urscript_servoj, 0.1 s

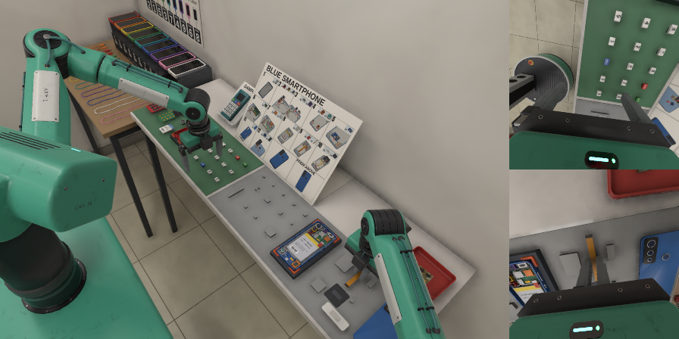R joints 72 34 -75 93 76 -96 56, 622 -158 20, -1 0 -100, 1 -100 0, 10. L joints -42 118 29 117 102 -67 -48, 487 388 86, 0 0 -100, 100 2 0, 110. Torso joints 605. Base. Camera 138 -329 839, 43 55 -71, 80 -61 1
servoj([1.2599, 0.5861, -1.3095, 1.6166, 1.3198, -1.6676, 0.9759]) # right
rq_move(232) # right
servoj([-0.7281, 2.0551, 0.5138, 2.0491, 1.7808, -1.1732, -0.8311]) # left
rq_move(0) # left
set_torso([0.605])
set_base([0.000, 0.000, 0.0000])

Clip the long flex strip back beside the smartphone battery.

servoj([1.2947, 0.5732, -1.3138, 1.6368, 1.3496, -1.6895, 1.0115]) # right
rq_move(236) # right
servoj([-0.7270, 2.0544, 0.5137, 2.0496, 1.7810, -1.1739, -0.8313]) # left
set_base([0.000, 0.000, -0.0002])
